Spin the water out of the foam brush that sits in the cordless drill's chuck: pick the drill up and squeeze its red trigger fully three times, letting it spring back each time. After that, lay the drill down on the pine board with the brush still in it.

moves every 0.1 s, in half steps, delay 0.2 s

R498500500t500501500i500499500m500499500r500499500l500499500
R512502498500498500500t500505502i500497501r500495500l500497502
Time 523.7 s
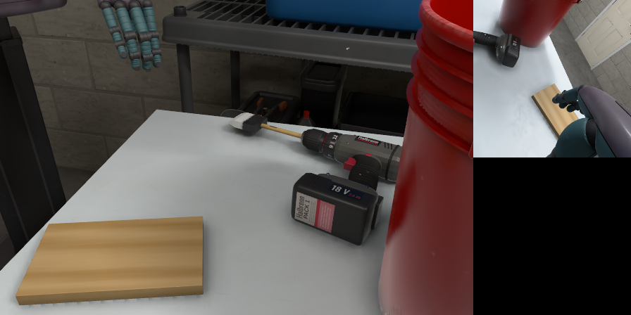C532 R461556420500600500550500414096t515488623i521606624m504606625r487607622l472604602e415429478

R535504493500492500500t500525505i500486504m500491501
R569508487498486500500t500510503i500494502m500498501e538520485
R600512479498480500500t501518502i500490502m500496501e550526464
R621514475498476500500t501524499i499488501m500495500
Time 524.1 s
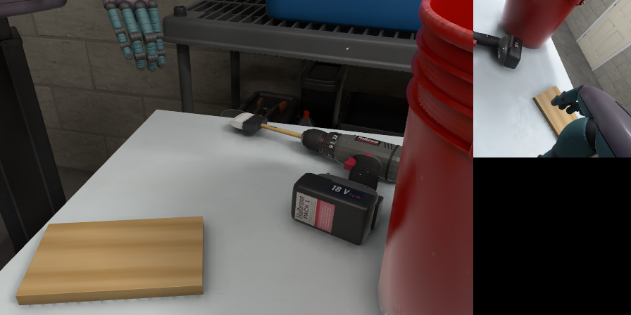C532 R466557420500600500553500415079t515504627i521596627m504601626r488602622l472602604e417431478

R633516472498472498500
R637516472500472498500t499478497i500511498m500502499
R639518473500470498500
R639518473498472498500
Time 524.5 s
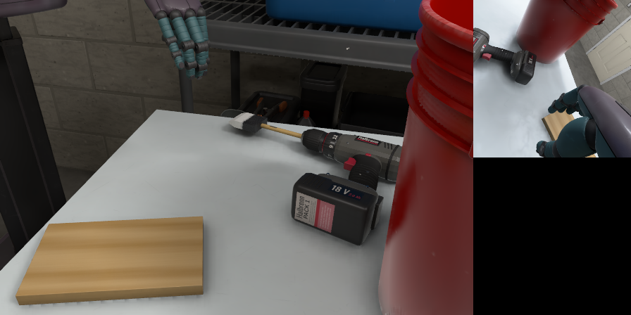C532 R488560415499600499566499425072t515509627i521594627m504599626r487602622l472601604e426436467

R639520473498472498500
R637524473498472498500
R637528473500472498500e547574393
R635534472500472498500e545586398
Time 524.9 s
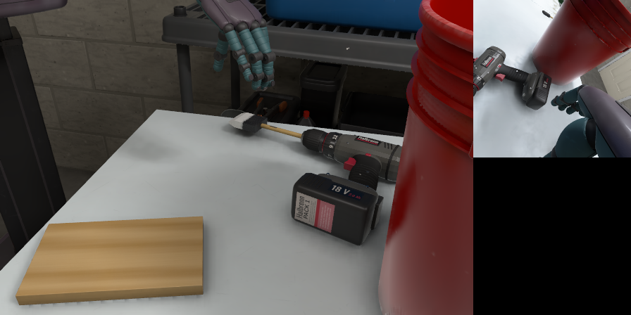C532 R508563412499600497575499434093t514493625i521601626m504601625r487602622l472601604e434443449

R634538474498472498500e544602400
R632546475497470496500e543618404
R628554475497470496500e539634409
R621566475497472496500e540650423
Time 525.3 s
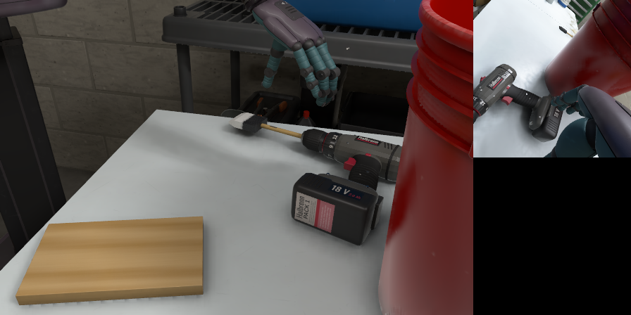C532 R532571407500600497586498449093t514493624i521601626m504601625r487602622l472601604e441457432

R612578476497472496500e538668434
R592586478498478498500e532668457
R568590481500486498500e527654483
R542580486e523624502
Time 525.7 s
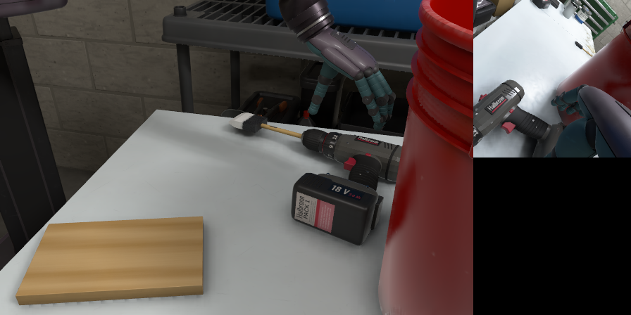C532 R548581404501600496592497460093t514493624i521601626m504601625r487602622l472601604e446481421

R521566494e516590509
R510546500e510560510
Re505534507
hold
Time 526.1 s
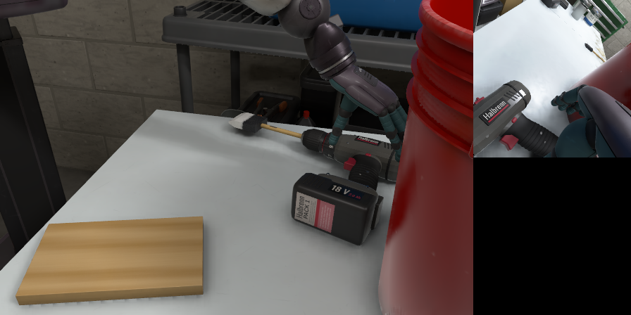C532 R554592402501600496593497463093t514493624i521601626m504601625r487602622l472601604e449497421

hold
hold
hold
R496498501
hold
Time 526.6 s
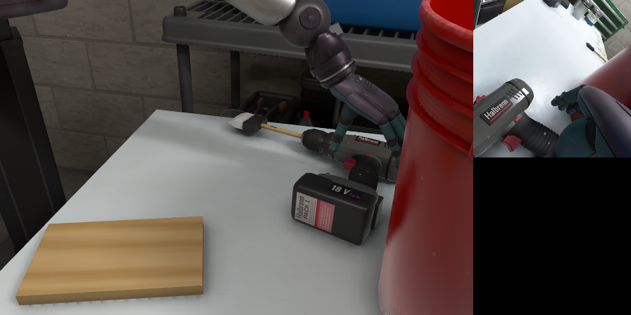C532 R554594402502600496593497463093t514493624i521601626m504601625r487602622l472601604e449499421

R494496501
hold
R494496501
hold
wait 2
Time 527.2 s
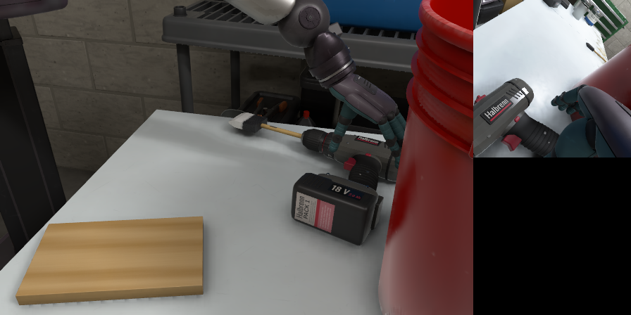C532 R554593402502600496593497463093t514493624i521601626m504601625r487602622l472601604e449498421

R496512501
R496528499500500502500
R497552496501500504500
R497566496501500506500
R497568496
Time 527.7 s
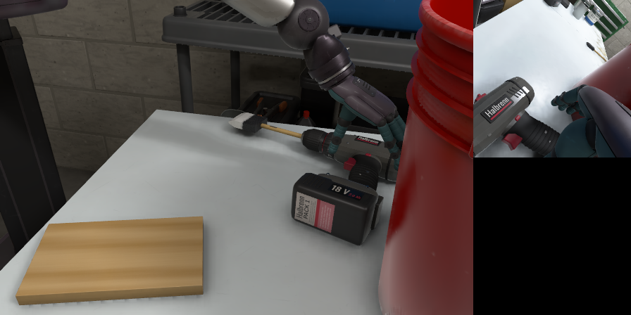C532 R554596402501600496593497463093t514493624i521601626m504601625r487602622l472601604e450502421

R495562497
R495550497
R495536497
R496522499
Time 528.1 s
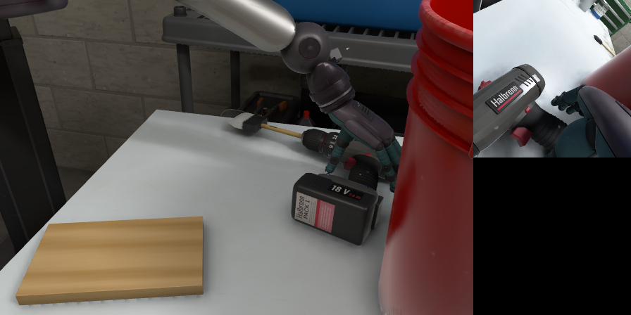C532 R554607401499600497593500463093t514493624i521601626m504601625r487602622l472601604e450514423

hold
hold
hold
hold
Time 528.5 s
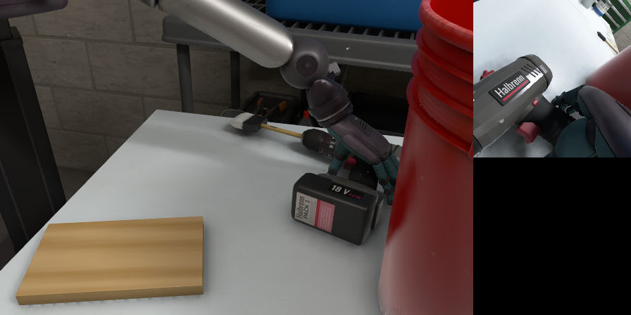C532 R554611401499600497593500463093t514493624i521601626m504601625r487602622l472601604e450518424

Rt503514500i501502499m500485500r500488501l500503498
Rt504523501i501488502m500481500r499480502
Rt505540500i502479503m498488503r497482502
Rt505543493i502479502m500481496r498480498
Rt505542488i501479500m501481496r500480497
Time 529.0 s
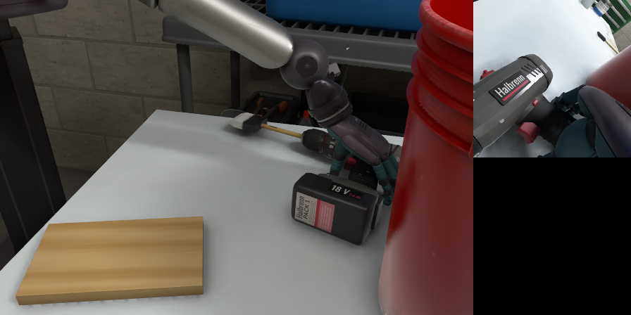C532 R554611401499600497593500463063t517510626i522591628m504586626r487587623l472601604e450518424

Rt505541482i501479499m501481495r501481496
Rt504540481m501483492r502482494
Ri500479498m500483491r502482493
Rm500483491r502482493
